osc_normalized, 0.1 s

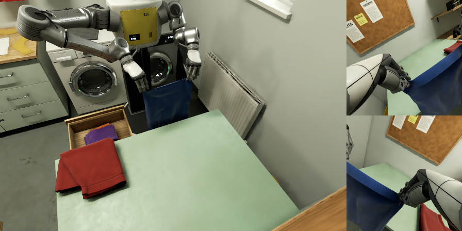R 545 -124 1099, 23 20 -95, 96 12 26, 0, tips 18 49 133, 27 53 135, 4 52 135, -11 51 131. L 552 131 1099, 22 -21 -95, -95 15 -26, 0, tips 17 -42 134, 27 -56 136, 9 -55 135, -11 -52 131. Base. Camera 1275 -330 1748, -58 31 -75, 42 91 5

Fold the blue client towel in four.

[0.014, 0.000, 0.001, 0.000, 0.000, 0.000, 0.99, 0.000, 0.000, 0.000, 0.000, 0.000, 0.000, 0.000, 0.000, 0.000, 0.000, 0.000, 0.000, 0.013, -0.001, 0.001, 0.000, 0.000, 0.000, 1.00, 0.000, 0.000, 0.000, 0.000, 0.000, 0.000, 0.000, 0.000, 0.000, 0.000, 0.000, 0.000, 0.000, 0.000, 0.000]
